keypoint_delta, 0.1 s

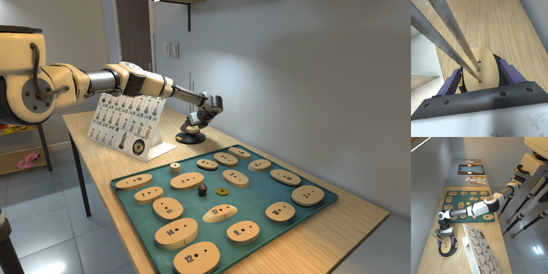R -63 383 1082, -47 64 60, 79 1 61, 88. Base. Camera 447, 1 37 93, 100 -2 0

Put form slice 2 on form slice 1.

R509496489500501500499501500 B500500500
